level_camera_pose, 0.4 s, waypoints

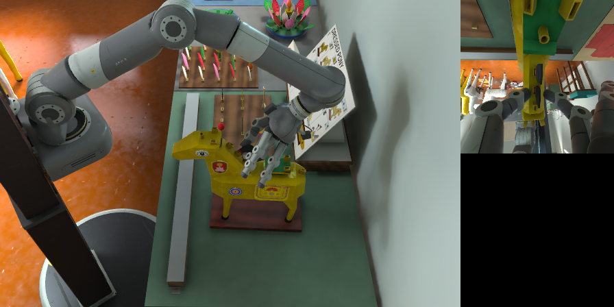R 40 939 782, -69 71 -11, 5 -11 -99, 23, tips 0 -24 176, 30 120 161, 0 22 178, -30 118 162. Base. Camera 1266, -1 78 63, 100 1 0
R510735446431571489505489401023t500500500i500500500m500500500r500500500 B500500500

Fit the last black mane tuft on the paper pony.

R516729451435575486510491401024t500499500i500505495r500506495
